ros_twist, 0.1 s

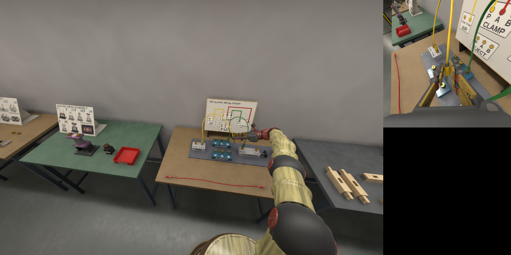R 790 -111 220, 39 73 -56, 84 -53 -11, 16. Base. Camera 64 192 961, 74 4 -67, 5 -100 0

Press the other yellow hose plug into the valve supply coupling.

twist: {linear: {x: 0.134, y: 0.131, z: -0.018}, angular: {x: 0.40, y: -0.55, z: -0.20}}
gripper: {position: 0.000}
cmd_vel: {linear: {x: 0.000, y: 0.000}, angular: {z: 0.00}}
